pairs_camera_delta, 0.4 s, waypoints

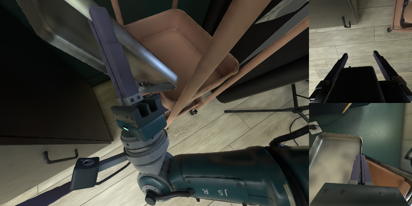R -62 -90 120, -30 -92 -25, 61 1 -80, 2. L -204 181 184, 0 36 93, 87 -46 18, 80. Camera 765, 0 -36 -93

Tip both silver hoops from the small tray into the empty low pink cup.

R: position x=-13 y=+32 z=-6 rotation rx=+8.7 ry=+2.2 rz=-6.6 grip=-2 | L: position x=+0 y=+0 z=+0
